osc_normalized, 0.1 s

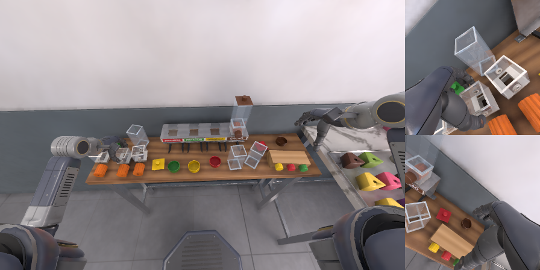R 420 -387 1045, 0 0 -100, 100 0 0, 96, tips 15 -12 123, 21 106 124, 4 106 125, -13 107 122, -28 104 102. L 491 362 867, 0 0 -100, -100 4 0, 58, tips 15 -10 124, 24 -83 125, 6 -84 125, -10 -40 66, -21 -39 60. Base. Camera 110 -4 1419, 65 -3 -76, -4 -100 0

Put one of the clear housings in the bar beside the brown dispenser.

[0.000, 0.000, 0.000, 0.000, 0.000, 0.000, -1.00, 0.000, 0.000, 0.000, 0.000, 0.000, 0.000, 0.000, 0.000, 0.000, 0.000, 0.000, 0.000, 0.000, 0.000, 0.000, 0.000, 0.001, -0.003, 0.000, 0.000, 0.000, -0.04, 0.000, -0.007, 0.000, 0.000, 0.008, 0.000, -0.002, 0.008, 0.000, 0.000, 0.000, 0.000, 0.000, 0.000, 0.000, 0.000, 0.000, 0.000]
